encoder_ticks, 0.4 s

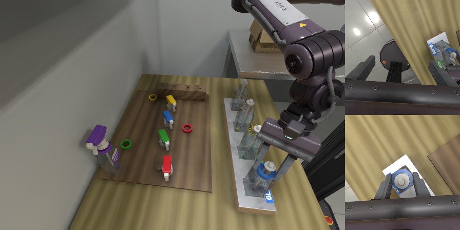R joints 70 77 -89 132 -59 -33 -50, 412 -254 155, 42 4 -91, 9 -100 0, 40. L joints 146 -8 -135 98 -28 48 -159, 441 -51 326, 0 0 -100, 0 -100 0, 110. Torso joints 861. Base. Camera 723 -284 562, -52 -49 -70, -67 74 -2
2845,2925,1032,3551,1373,1667,1482,40,3713,1956,514,3168,1732,2596,242,110,861,0,0,2048

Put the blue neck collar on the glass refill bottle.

2844,2925,1031,3549,1377,1667,1479,54,3713,1955,513,3167,1732,2596,242,110,861,0,0,2048
